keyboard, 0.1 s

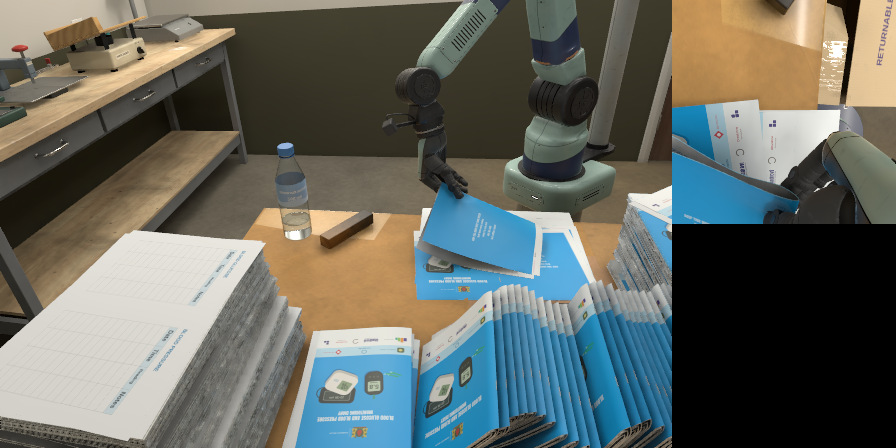R 208 508 898, 57 57 -60, -32 82 48, 0, tips 17 38 125, 22 50 126, 5 51 127, -13 47 122, -28 49 110. Camera 592, -4 53 85, 100 8 0

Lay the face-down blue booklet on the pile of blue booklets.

> a4 r17 s3 k3 e3 l1
